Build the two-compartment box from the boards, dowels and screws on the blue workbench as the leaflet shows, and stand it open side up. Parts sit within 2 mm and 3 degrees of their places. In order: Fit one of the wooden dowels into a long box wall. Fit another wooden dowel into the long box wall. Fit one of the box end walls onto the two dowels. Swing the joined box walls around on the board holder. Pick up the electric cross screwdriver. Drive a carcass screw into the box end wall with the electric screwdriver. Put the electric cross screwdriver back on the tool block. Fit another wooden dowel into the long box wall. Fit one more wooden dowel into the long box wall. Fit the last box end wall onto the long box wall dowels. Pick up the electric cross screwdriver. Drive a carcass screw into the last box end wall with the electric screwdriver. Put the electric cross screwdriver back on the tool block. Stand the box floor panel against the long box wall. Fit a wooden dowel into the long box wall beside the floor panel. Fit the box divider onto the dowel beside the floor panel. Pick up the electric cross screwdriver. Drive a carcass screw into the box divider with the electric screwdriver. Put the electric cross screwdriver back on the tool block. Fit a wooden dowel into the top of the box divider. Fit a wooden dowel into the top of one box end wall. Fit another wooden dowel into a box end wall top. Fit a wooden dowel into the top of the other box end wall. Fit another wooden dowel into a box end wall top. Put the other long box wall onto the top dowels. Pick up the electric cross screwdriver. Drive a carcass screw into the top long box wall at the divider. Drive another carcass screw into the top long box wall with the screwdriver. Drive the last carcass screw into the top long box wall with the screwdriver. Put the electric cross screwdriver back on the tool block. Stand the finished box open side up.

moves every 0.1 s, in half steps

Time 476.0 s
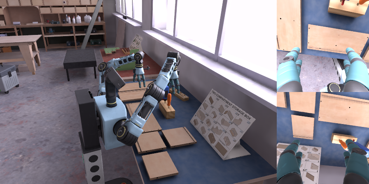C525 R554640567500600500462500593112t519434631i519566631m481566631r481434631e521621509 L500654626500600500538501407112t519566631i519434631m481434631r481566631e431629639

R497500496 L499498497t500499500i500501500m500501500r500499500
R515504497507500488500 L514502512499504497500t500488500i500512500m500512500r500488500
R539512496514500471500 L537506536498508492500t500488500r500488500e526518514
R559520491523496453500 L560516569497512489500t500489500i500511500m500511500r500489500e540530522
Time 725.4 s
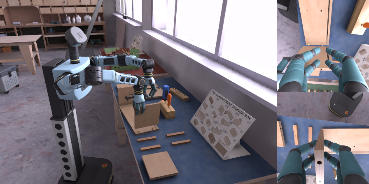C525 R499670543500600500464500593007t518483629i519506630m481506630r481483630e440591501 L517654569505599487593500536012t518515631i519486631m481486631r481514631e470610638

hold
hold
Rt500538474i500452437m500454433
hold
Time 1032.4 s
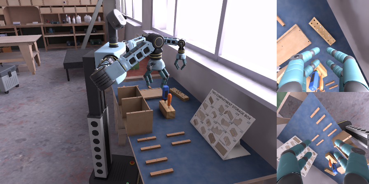C525 R523600496506600502412504547060t519462631i519538631m481538631r481461631e457583472 L592642685500600500593500465015t519516631i519484631m481484631r481516631e517583705

hold
hold
hold
hold
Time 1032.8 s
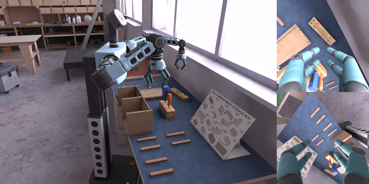C525 R523600496506600502412504547060t519462631i519538631m481538631r481461631e457583472 L592642685500600500593500465015t519516631i519484631m481484631r481516631e517583705

L496528500
L497562501
L500602500
L499626502
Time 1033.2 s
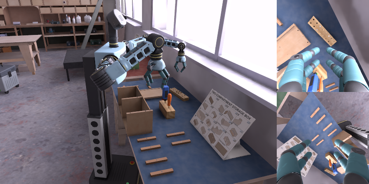C525 R523600496506600502412504547060t519462631i519538631m481538631r481461631e457583472 L592648684500600500593500465015t519516631i519484631m481484631r481516631e518586704

L497640501
L496646503
L496646503
L496640503
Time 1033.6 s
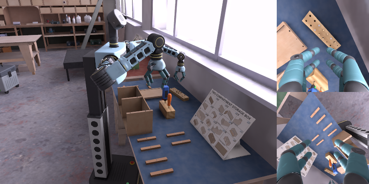C525 R523600496506600502412504547060t519462631i519538631m481538631r481461631e457583472 L592671685499600500593501465015t519516631i519484631m481484631r481516631e521594702

L496626500
L497608501
L497584501
L497562501
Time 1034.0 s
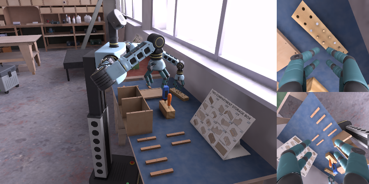C525 R523600496506600502412504547060t519462631i519538631m481538631r481461631e457583472 L592693685499600500593500465015t519516631i519484631m481484631r481516631e524603697

L496536500
hold
hold
hold
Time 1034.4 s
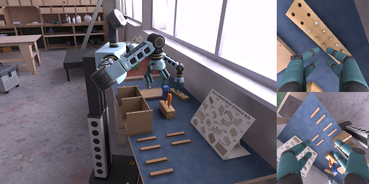C525 R523600496506600502412504547060t519462631i519538631m481538631r481461631e457583472 L592697685500600500593500464015t519516631i519484631m481484631r481516631e525606695

hold
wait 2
L502514501
L504528502
L504536502
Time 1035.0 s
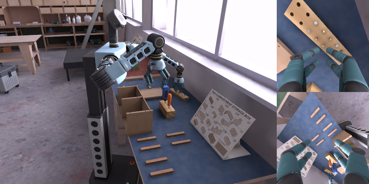C525 R523600496506600502412504547060t519462631i519538631m481538631r481461631e457583472 L592699685500600500593500464015t519516631i519484631m481484631r481516631e525607694

L502534501
L498530499501500498500
L497524501
L497516501
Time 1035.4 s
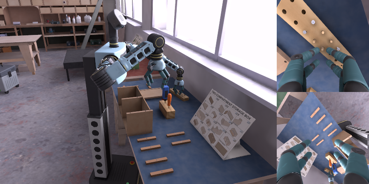C525 R523600496506600502412504547060t519462631i519538631m481538631r481461631e457583472 L593705685500600500593500464015t519516631i519484631m481484631r481516631e526611691

hold
hold
hold
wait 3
L496498500
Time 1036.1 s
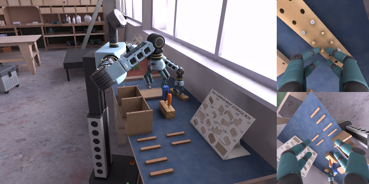C525 R523600496506600502412504547060t519462631i519538631m481538631r481461631e457583472 L593706685501600500593499464015t519516631i519484631m481484631r481516631e526612690

L494498499
hold
hold
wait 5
Lt500496501i500506500m500505500r500495500
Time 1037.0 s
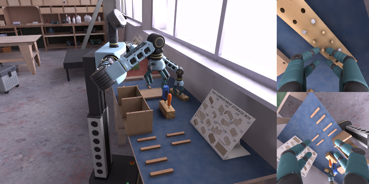C525 R523600496506600502412504547060t519462631i519538631m481538631r481461631e457583472 L593706685501600500593499464015t519516631i519484631m481484631r481516631e526612691

hold
Lt500496500i500506500m500505500r500495500
Lt500494500i500506500m500505500r500495500
Li500506500m500505500r500495500
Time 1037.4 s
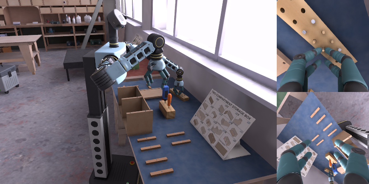C525 R523600496506600502412504547060t519462631i519538631m481538631r481461631e457583472 L593706685501600500593499464005t519511631i519490632m481489631r481511631e526612691

Lt499500500i500501499m500505500r500495500
Lm500505500r500495500
Lt500494498i500507497m500503499r500498499
Lt500491497i500510496m500506497r500495497
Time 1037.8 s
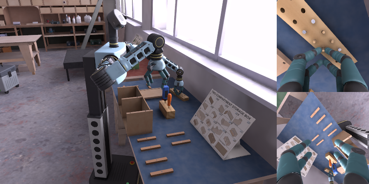C525 R523600496506600502412504547060t519462631i519538631m481538631r481461631e457583472 L593706685501600500593499464006t518512632i519490632m481493632r481507631e526612691

Li500510497
hold
Lt500494498
Lm500504498
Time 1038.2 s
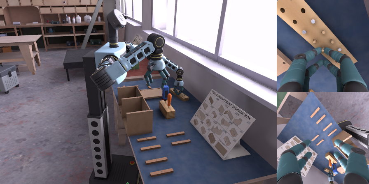C525 R523600496506600502412504547060t519462631i519538631m481538631r481461631e457583472 L593706685501600500593499464003t518509632i519490632m481494631r481507630e526612691

hold
hold
hold
hold
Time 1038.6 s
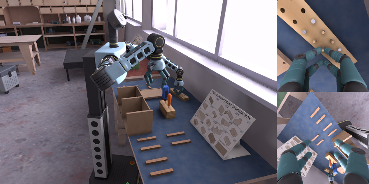C525 R523600496506600502412504547060t519462631i519538631m481538631r481461631e457583472 L593706685501600500593499464003t518509632i519490632m481494631r481507630e526612691

hold
hold
hold
hold
